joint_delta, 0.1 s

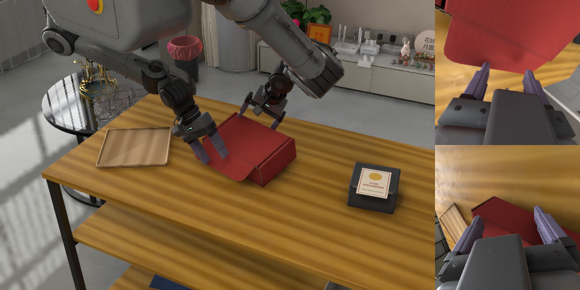R joints 38 17 -68 65 -50 -17 89, 453 19 96, 2 50 -87, 38 -81 -46, 94. L joints 7 34 -68 103 -22 -38 111, 244 -1 85, 16 -50 -85, 23 -82 52, 63. Torso joints 646. Base. Camera -627 -902 933, 59 60 -54, 69 -72 -4

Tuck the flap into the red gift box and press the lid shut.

R500501500501500501500500 L501499501498500502499501 B500500500
